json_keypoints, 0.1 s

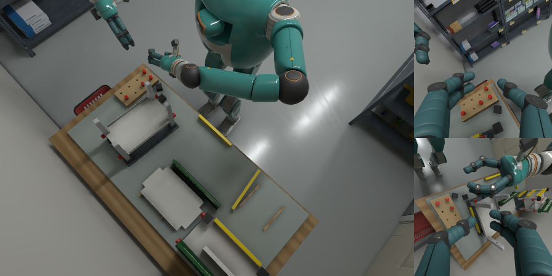R 468 -90 315, 4 60 -80, 28 76 59, 23, tips 0 -21 145, 12 20 147, -12 20 147. L 394 -32 233, -12 -87 -48, -81 36 -46, 40, tips 0 35 146, 12 -22 147, -12 -23 147. Base. Camera 736 526 1092, -25 -23 -94, -70 72 1
{"right": {"points": [463.4, -162.5, 411.1, 462.3, -106.8, 302.7, 474.6, -74.0, 328.0], "thumb": [0.0, -20.8, 145.4], "index": [11.5, 19.5, 146.7], "middle": [-11.5, 19.5, 147.1]}, "left": {"points": [408.7, 72.5, 290.4, 370.0, -20.9, 219.2, 418.6, -42.8, 246.7], "thumb": [0.0, 34.6, 145.9], "index": [11.5, -22.2, 146.8], "middle": [-11.5, -22.9, 146.8]}, "base": [0.0, 0.0, 0.000]}

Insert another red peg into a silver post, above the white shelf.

{"right": {"points": [463.4, -162.4, 411.9, 462.3, -106.7, 303.4, 474.6, -73.8, 328.8], "thumb": [0.0, -20.6, 145.3], "index": [11.5, 19.6, 146.6], "middle": [-11.5, 19.6, 147.0]}, "left": {"points": [407.5, 68.1, 217.3, 380.1, -41.0, 168.8, 423.9, -49.7, 188.2], "thumb": [0.0, 26.0, 145.9], "index": [11.5, -20.4, 146.8], "middle": [-11.5, -20.1, 146.8]}, "base": [0.1, 0.0, 0.000]}
